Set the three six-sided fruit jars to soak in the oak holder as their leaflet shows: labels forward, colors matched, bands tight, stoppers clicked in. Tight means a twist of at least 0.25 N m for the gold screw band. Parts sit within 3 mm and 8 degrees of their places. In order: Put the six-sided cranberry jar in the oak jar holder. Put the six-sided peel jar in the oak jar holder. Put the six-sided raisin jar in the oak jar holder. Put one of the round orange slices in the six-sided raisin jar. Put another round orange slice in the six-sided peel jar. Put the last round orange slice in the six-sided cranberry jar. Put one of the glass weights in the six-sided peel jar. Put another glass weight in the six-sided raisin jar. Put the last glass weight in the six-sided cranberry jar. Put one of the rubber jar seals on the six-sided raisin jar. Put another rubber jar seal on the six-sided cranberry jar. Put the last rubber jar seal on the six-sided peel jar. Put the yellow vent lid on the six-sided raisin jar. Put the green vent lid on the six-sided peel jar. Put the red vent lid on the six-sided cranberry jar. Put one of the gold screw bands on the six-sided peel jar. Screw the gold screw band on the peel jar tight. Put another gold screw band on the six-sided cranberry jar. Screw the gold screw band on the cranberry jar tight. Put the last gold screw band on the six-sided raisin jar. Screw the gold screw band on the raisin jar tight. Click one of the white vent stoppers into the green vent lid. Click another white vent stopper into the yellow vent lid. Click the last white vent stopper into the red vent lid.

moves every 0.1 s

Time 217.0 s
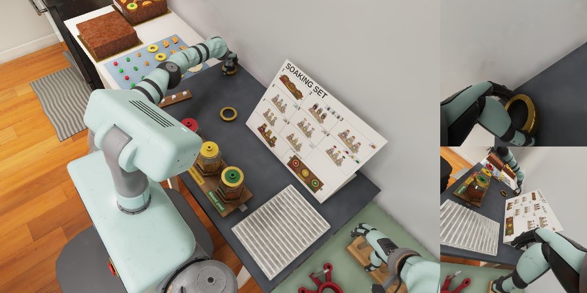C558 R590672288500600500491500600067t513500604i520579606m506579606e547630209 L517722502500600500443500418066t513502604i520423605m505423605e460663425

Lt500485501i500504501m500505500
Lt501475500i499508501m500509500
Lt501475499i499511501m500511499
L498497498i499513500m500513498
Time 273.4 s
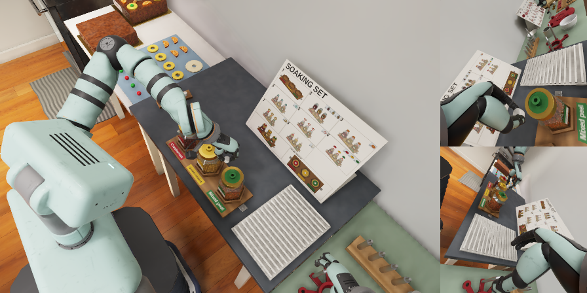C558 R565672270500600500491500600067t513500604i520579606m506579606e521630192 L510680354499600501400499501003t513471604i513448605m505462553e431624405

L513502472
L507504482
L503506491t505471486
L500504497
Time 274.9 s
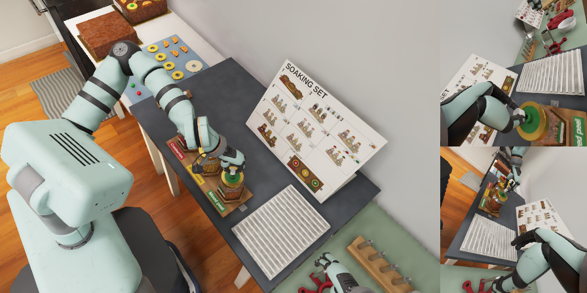C558 R564672270500600500491500600067t513500604i520579606m506579606e521630192 L514683347500600500400500501004t513471604i513448605m505462553e440625400

L499503500
L499505501
L499506501
L499505500
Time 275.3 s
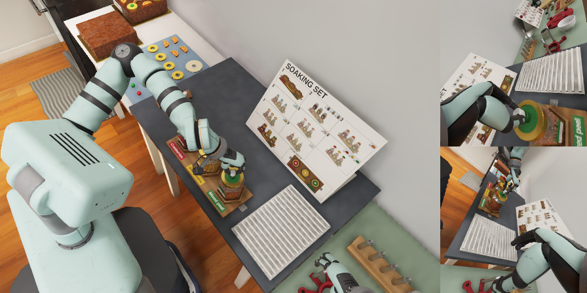C558 R564672270500600500491500600067t513500604i520579606m506579606e521630192 L514686347500600500400500501004t514471604i513448605m505462553e440626401

L498504500
L498504500
L498504500
L498505500
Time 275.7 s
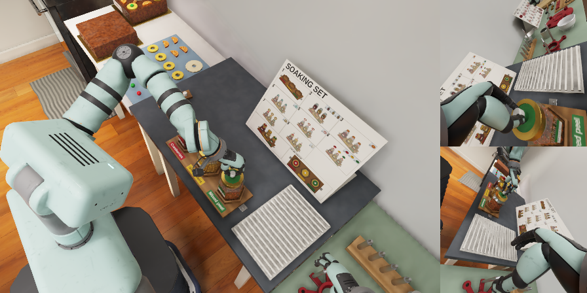C558 R564672270500600500491500600067t513500604i520579606m506579606e521630192 L514688347500600500400500501004t513471604i513448605m505462553e441628401

L499507500
L499508500
L498509501
L498509501
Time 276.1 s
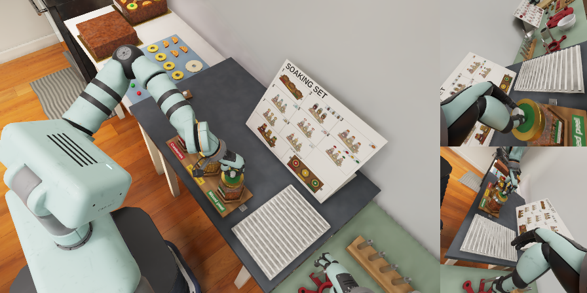C558 R564672270500600500491500600067t513500604i520579606m506579606e521630193 L514688347501600500400501501003t513471604i513448605m505462553e441628401

hold
L498504500
L498500500
L499497500
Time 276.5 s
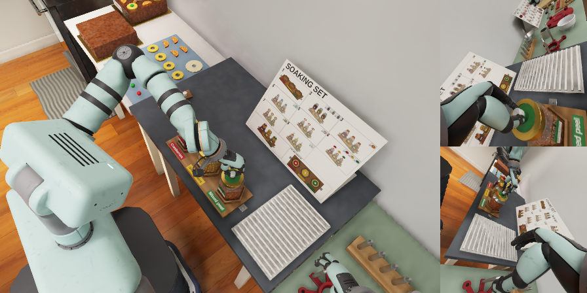C558 R565673270500600500491500600067t513500604i520579606m506579606e521630193 L514688347500600500400500501004t513471604i513448605m505462553e441628401

L498495500
L498495500
hold
hold
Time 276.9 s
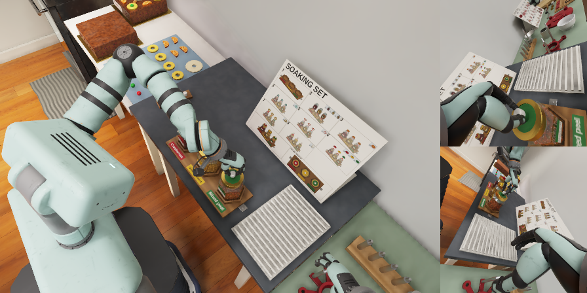C558 R565672270500600500491500600067t513500604i520579606m506579606e521630192 L514687347500600500400500501004t514472604i513448605m505462553e441627401

L498497500
L498499500t502477490i504522490
Lt500492498i501508498
Lt500501500i500499500
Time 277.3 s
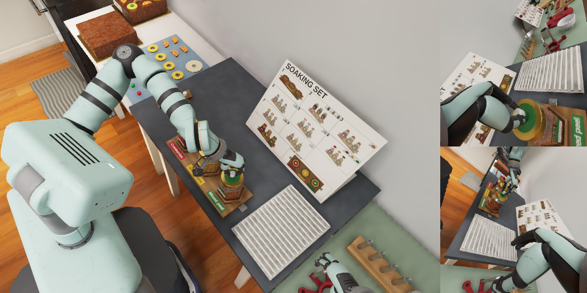C558 R564672270500600500491500600067t513500604i520579606m506579606e521630192 L514688347500600500400500501006t514473604i513447605m505462553e441627401

Lt500501500i499499500
Lt500501500i500498500
Lt500502500i500498500
Lt500506500i500495500m500500501
Lt500506500i500495500m500500502
Li500497500m500502506
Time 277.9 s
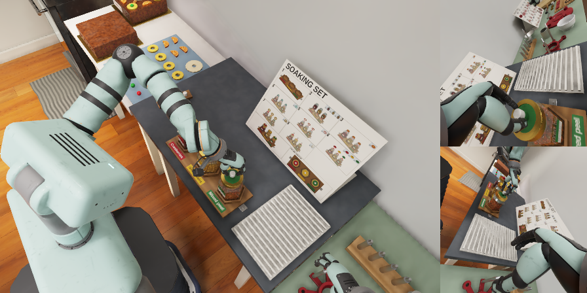C558 R564672270500600500491500600067t513500604i520579606m506579606e521630192 L514687347500600500400500501014t513478605i513442605m505462554e441627401

Lm500502506
L498498500m500501506
L498493500m500500502
L498486501i500499500m500500502
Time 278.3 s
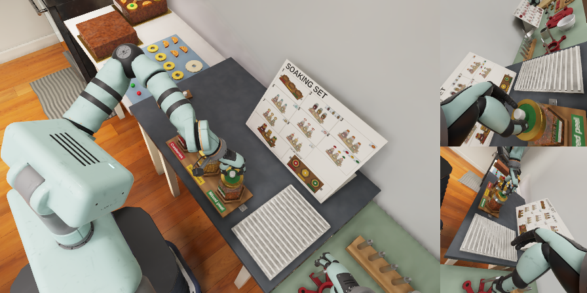C558 R564672270500600500491500600067t513500604i520579606m506579606e521630192 L514687347500600500400500501015t513480604i513441605m505464560e440627401

L497479505m500500502
L494476512
L487484527m500499501
L481497541m500499501
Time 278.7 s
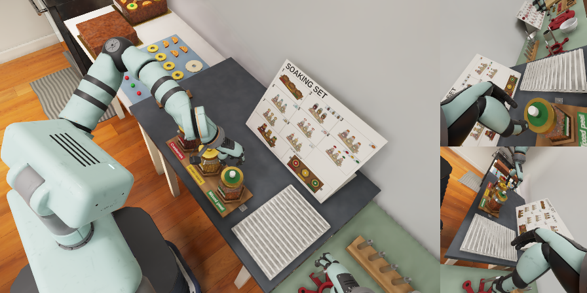C558 R565672270500600500491500600067t513500604i520579606m506579606e521630192 L511679353500600500400500501016t513481605i513440605m505464562e433623403

L478504548
L478505550
L479505550
L479505549
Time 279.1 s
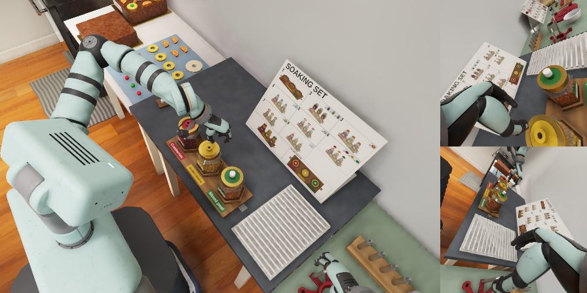C558 R564672270500600500491500600067t513500604i520579606m506579606e521630192 L502681375501600500400501501016t513481605i513440605m505463562e414628411

L478505548
L478506549e467504502
L478506549
L479505549
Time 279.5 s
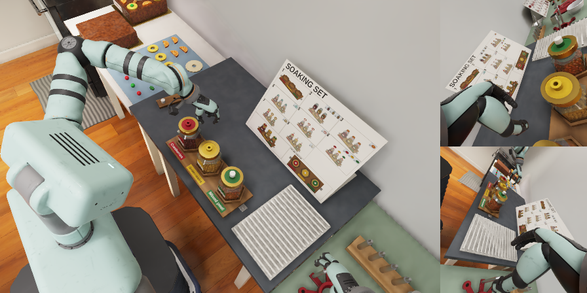C558 R564672270500600500491500600067t513500604i520579606m506579606e521630192 L493684396500600500400500501016t513481605i513440605m505463562e398631412

L479507549
L479511548
L479516546
L480519545
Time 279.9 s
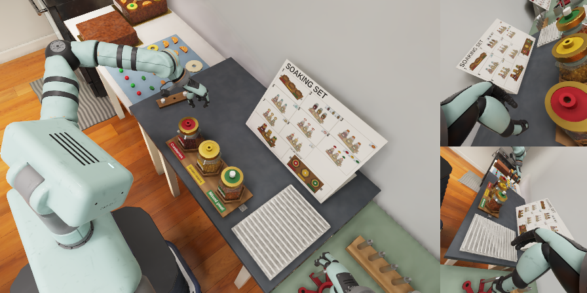C558 R564672270500600500491500600067t513500604i520579606m506579606e521630192 L484689418500600500400500501016t513481605i513440605m505463562e389635412

L481521545
L480522544
L480521544
L481520544
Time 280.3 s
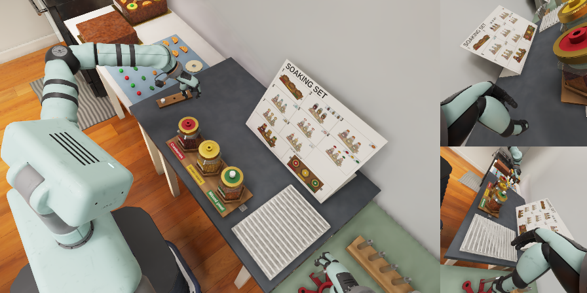C558 R564672270500600500491500600067t513500604i520579606m506579606e521630192 L476699438500600500400500501016t513481605i513440605m505463562e387640413

L481520543
L482520539e512514505
L486518532
L489515524
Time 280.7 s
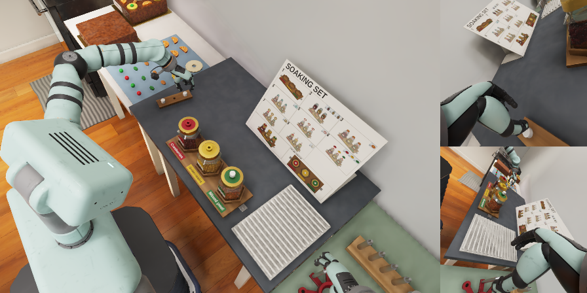C558 R564672271500600500491500600067t513500604i520579606m506579606e521630192 L469708455500600500400500501016t513481605i513440605m505463562e390646414

L493513514
L496509507
L498504502
L499500500500500500500
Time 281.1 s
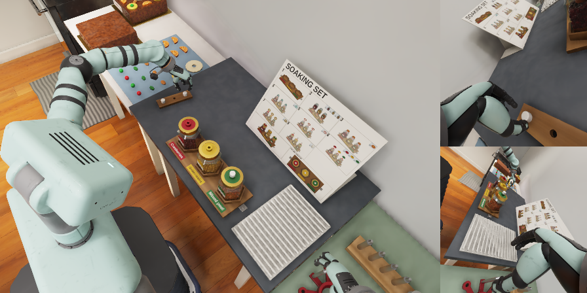C558 R564672271500600500491500600067t513500604i520579606m506579606e521630192 L467713460500600500400500501016t513481605i513440605m505463562e392650415

hold
hold
hold
hold
L500498498
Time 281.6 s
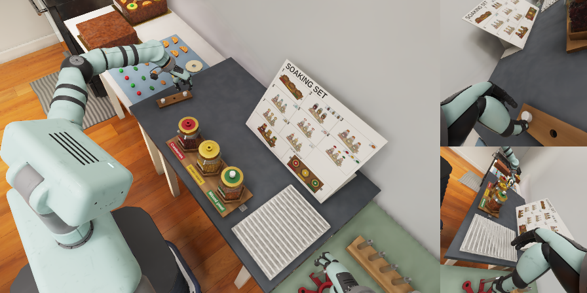C558 R564672271500600500491500600067t513500604i520579606m506579606e521630192 L467713460500600500400500501016t513481605i513440605m505463562e392650415

hold
L500498499
L500498499
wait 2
L500503499
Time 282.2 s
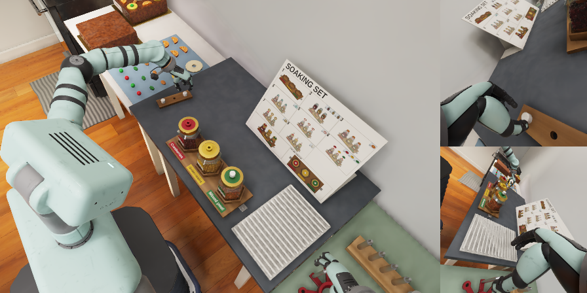C558 R564672271500600500491500600067t513500604i520579606m506579606e521630192 L467713459500600500400500501016t513481605i513440605m505463562e392650415

L500508499
L500509499
L500509499
L499506500
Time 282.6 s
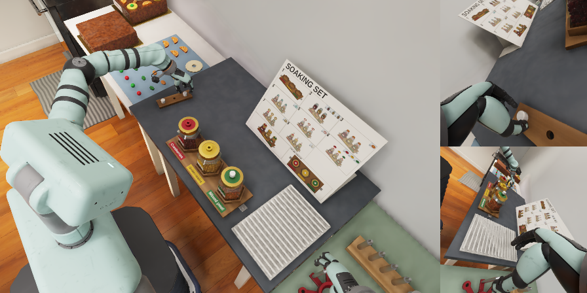C558 R564672271500600500491500600067t513500604i520579606m506579606e521630192 L468718459500600500400500501016t513481605i513440605m505463562e393652415

L499503500
L499501499
L499500499
hold
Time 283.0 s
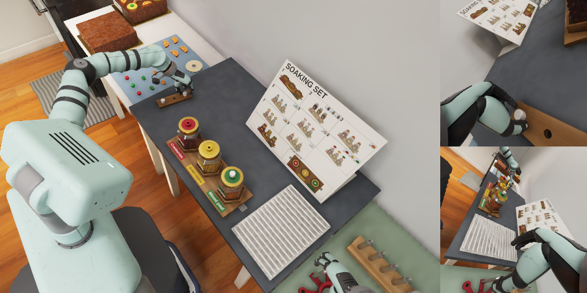C558 R564672270500600500491500600067t513500604i520579606m506579606e521630192 L468719460500600500400500501016t513481605i513440605m505463562e394653415

hold
Lt500497500i500502500
Lt500495500i500505500
hold
Lt499495500i500505500
Lt499496500i500505500
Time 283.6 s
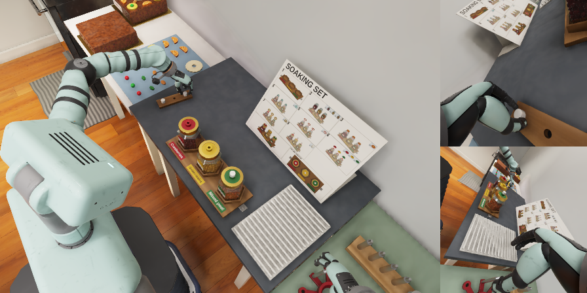C558 R564672271500600500491500600067t513500604i520579606m506579606e521630192 L468719460500600500400500501009t513476605i513445605m505463562e394653415

Lt499496500i500505500
Lt500498500i500505500
Lt501489497i501511497m500500499
Lt503478491i504521491m500500497
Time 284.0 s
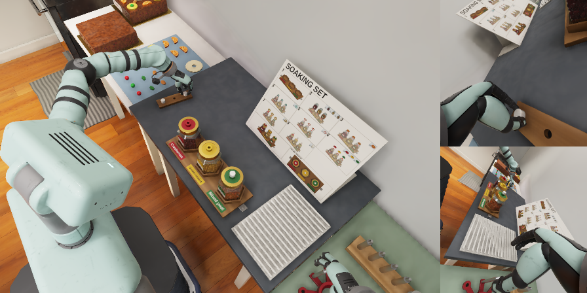C558 R564672270500600500491500600067t513500604i520579606m506579606e521630192 L468719460500600500400500501006t513474605i513448606m505463562e394653415

Lt504469484i506529484
L499498499t504470485m500500497
L499493499t504469485i504530483m500500497
L500487498i505530484
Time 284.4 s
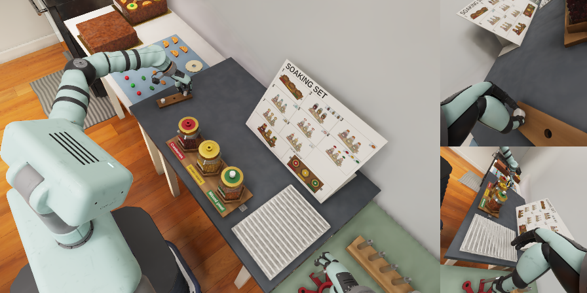C558 R564672271500600500491500600067t513500604i520579606m506579606e521630192 L468718460500600500400500501003t512472604i514449605m505463559e393652415

L501479495t505470485m500500497
L502472490
L506471478
L511472465t506469485m500500498
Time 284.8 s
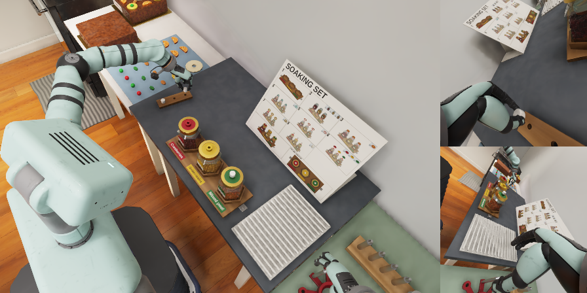C558 R564672271500600500491500600067t513500604i520579606m506579606e521630192 L469708455500600500400500501003t512472604i513449605m506463556e390646414

L512474458
L513475456
L514474456m500499498
L513474455
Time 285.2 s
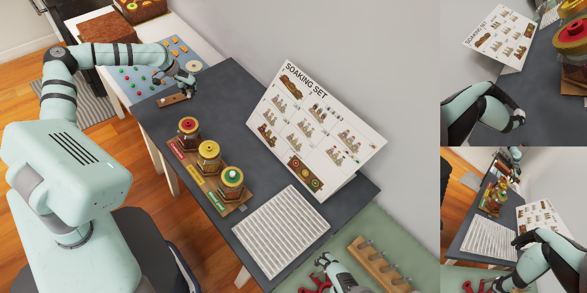C558 R564672270500600500491500600067t513500604i520579606m506579606e521630192 L475697436500600501400500501003t512472604i513449605m506463554e385639412

L513475455
L513475456
L514475455
L514476455
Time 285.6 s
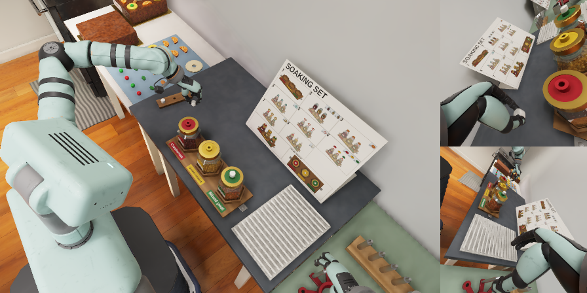C558 R564672270500600500491500600067t513500604i520579606m506579606e521630192 L481687416500600500400500501004t512472604i513449605m506462553e386635411

L514480454
L514485453
L514491451
L514496451
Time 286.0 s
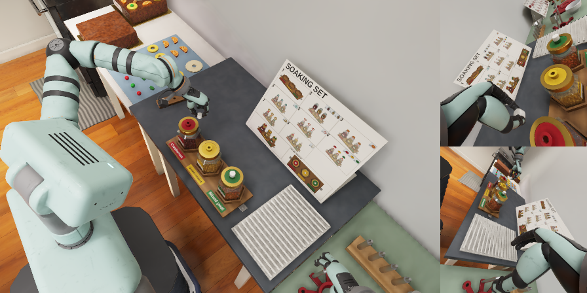C558 R564672270500600500491500600067t513500604i520579606m506579606e521630192 L488681396500600500400500501004t512472604i513449605m506462553e393632412

L514498453500500500500e530493501
L513498457
L510500464
L507502472
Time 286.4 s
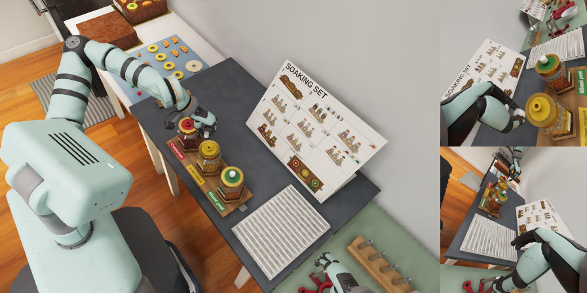C558 R564672270500600500491500600067t513500604i520579606m506579606e521630192 L494681377500600501400500501004t512472604i513449605m506462553e405630412

L504504482
L501506491
L499504497
hold
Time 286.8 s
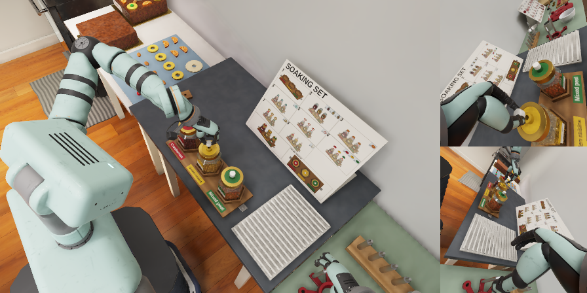C558 R564672270500600500491500600067t513500604i520579606m506579606e521630192 L495683372500600500400500501004t512472604i513449605m506462553e410631412

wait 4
L499499500
hold
hold
L499501500
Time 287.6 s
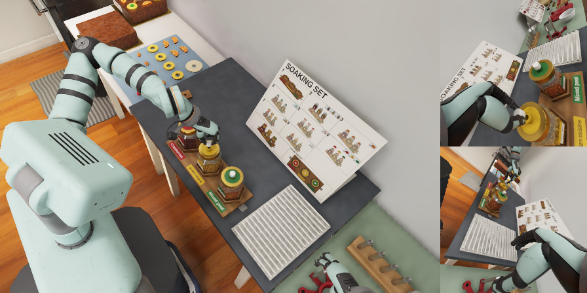C558 R564672270500600500491500600067t513500604i520579606m506579606e521630192 L495683372500600500400500501004t512472604i513449605m506462553e410631412

L499504500t506469485i506529484
L499506500
L498506500
L498505500
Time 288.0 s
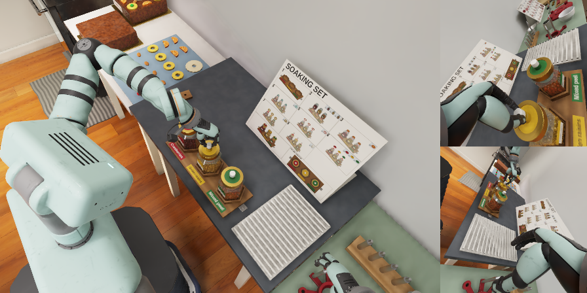C558 R564672270500600500491500600067t513500604i520579606m506579606e521630192 L495686372500600500400500501004t514472604i513449605m506462553e410632413

L499504500
L499504500
L498504500
L498506500
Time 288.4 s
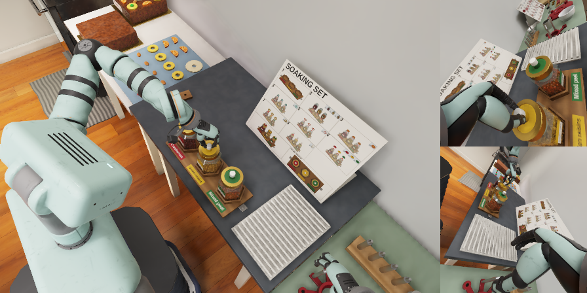C558 R564672270500600500491500600067t513500604i520579606m506579606e521630192 L495688372500600500400500501004t514472604i513449605m506462553e410633413

L499508500
L499509500
L499510500t502470485
L499510500
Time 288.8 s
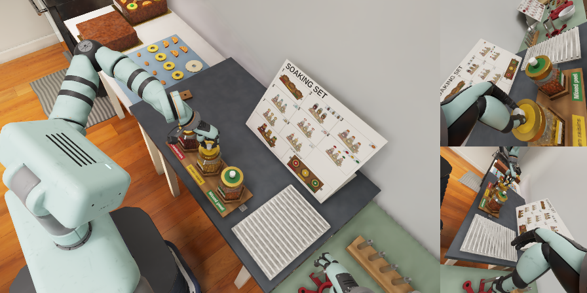C558 R564672270500600500491500600067t513500604i520579606m506579606e521630193 L496688372501600500400501501004t514472604i513449605m506462553e411634413

L498509501
L498505501
L499501500
L499498500
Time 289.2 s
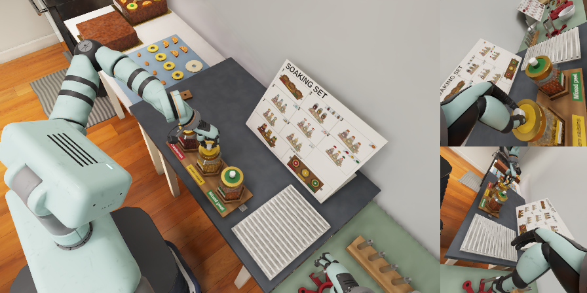C558 R564673270500600500491500600067t513500604i520579606m506579606e522630193 L496688372500600500400500501004t514472604i513449605m506462553e411633413

L498496500
L498496500
hold
hold
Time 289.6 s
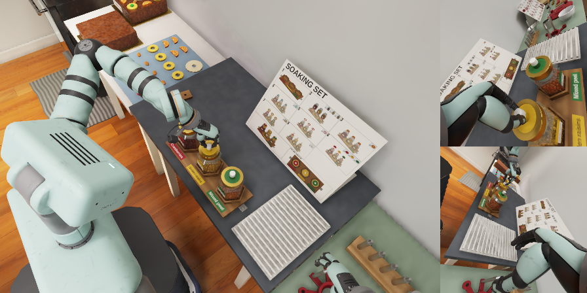C558 R565672270500600500491500600067t513500604i520579606m506579606e521630192 L495687372500600500400500501004t514472604i513449605m506462553e410633413

hold
L499498500
L499499500t502476490i504523490
Lt500491498i501508498
Lt500501500i500499500
